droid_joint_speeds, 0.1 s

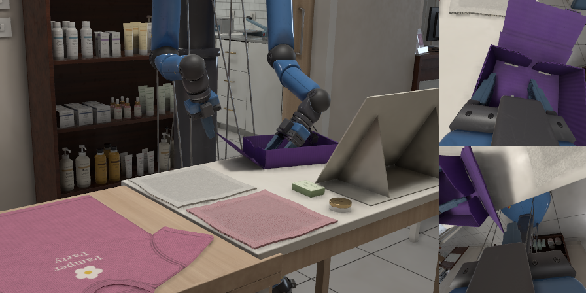R joints 13 -19 116 20 -108 3, 285 -191 867, -11 36 -93, -22 -92 -33, 0. L joints -17 5 74 44 -76 -92, 411 -39 801, -10 -67 -74, -99 15 0, 70. Torso joints 760. Base. Camera 1690 -1089 1272, -80 53 -26, 55 84 2

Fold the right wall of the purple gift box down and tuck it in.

[-0.05, 0.07, 0.01, -0.16, 0.06, 0.03, 0.83, -0.01, 0.13, -0.15, -0.01, 0.12, 0.09, 0.25, 0.000, 0.000, 0.000, 0.00]
